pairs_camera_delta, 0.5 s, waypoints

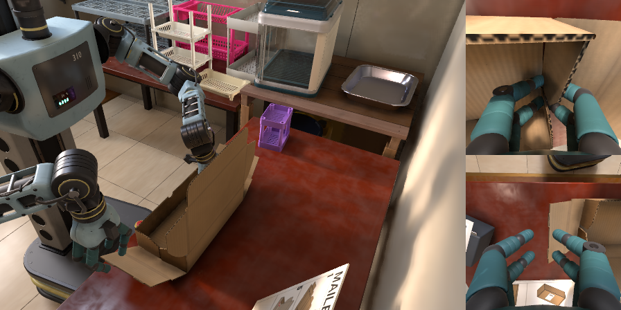R -256 203 683, -1 77 64, 48 -55 68, 26, tips 19 -21 131, 19 21 131, -19 21 131, -19 -21 131. L -36 104 1041, 29 72 63, 47 -68 57, 0, tips 18 7 129, 19 -5 129, -19 -5 130, -19 7 131. Base. Camera 1352, 2 -79 -61

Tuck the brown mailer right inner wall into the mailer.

R: position x=+1 y=+0 z=+0 rotation rx=-0.1 ry=+0.0 rz=+0.0 grip=+86 thumb thumb_x=+0 thumb_y=-45 thumb_z=+0 index index_x=+0 index_y=+45 index_z=+0 middle middle_x=+0 middle_y=+45 middle_z=+0 ring ring_x=+0 ring_y=-45 ring_z=+0 | L: position x=+0 y=+3 z=+4 rotation rx=-0.2 ry=+0.5 rz=-0.6 grip=+1 thumb thumb_x=+0 thumb_y=-28 thumb_z=-20 index index_x=+0 index_y=+36 index_z=-28 middle middle_x=+0 middle_y=+39 middle_z=-33 ring ring_x=+0 ring_y=-44 ring_z=-41 | base forward=+0 left=+0 turn_left=+0.0
